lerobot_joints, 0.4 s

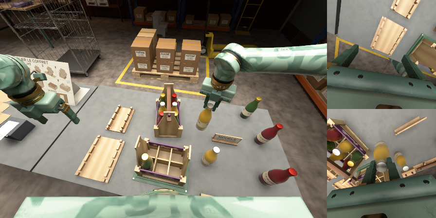R joints 102 41 -111 105 -113 89 -117, 442 -196 287, 0 -1 -100, -45 -89 1, 27. L joints 100 80 -104 120 120 -102 72, 358 381 310, 0 0 -100, 0 -100 0, 110. Torso joints 462. Base. Head 0 52. Camera 107 0 693, 62 0 -78, 0 -100 0
{"right_j1.pos": 101.5, "right_j2.pos": 41.2, "right_j3.pos": -110.6, "right_j4.pos": 105.1, "right_j5.pos": -113.2, "right_j6.pos": 88.8, "right_j7.pos": -116.9, "right_grip.pos": 25, "left_j1.pos": 100.4, "left_j2.pos": 79.7, "left_j3.pos": -103.7, "left_j4.pos": 120.0, "left_j5.pos": 119.8, "left_j6.pos": -101.6, "left_j7.pos": 71.6, "left_grip.pos": 100, "t1.pos": 462.3, "forward.pos": 0.0, "left.pos": 0.0, "turn_left.pos": 0.0, "pan.pos": 0.0, "tilt.pos": 51.6}

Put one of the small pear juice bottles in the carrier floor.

{"right_j1.pos": 100.0, "right_j2.pos": 29.7, "right_j3.pos": -106.7, "right_j4.pos": 110.8, "right_j5.pos": -114.9, "right_j6.pos": 90.4, "right_j7.pos": -99.9, "right_grip.pos": 0, "left_j1.pos": 100.4, "left_j2.pos": 79.8, "left_j3.pos": -103.7, "left_j4.pos": 120.0, "left_j5.pos": 119.7, "left_j6.pos": -101.5, "left_j7.pos": 71.6, "left_grip.pos": 100, "t1.pos": 462.5, "forward.pos": 0.0, "left.pos": 0.0, "turn_left.pos": 0.0, "pan.pos": 0.0, "tilt.pos": 51.6}
